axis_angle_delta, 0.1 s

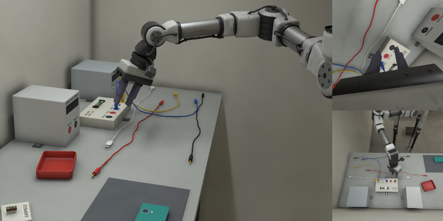R 842 -65 90, 32 18 -93, 48 81 33, 34. Camera 303 1064 524, 31 -89 -34, -93 -35 6

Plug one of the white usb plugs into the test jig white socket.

position: -0.4 2.1 -0.2; rotation: 0.47 0.69 -0.56 13.4
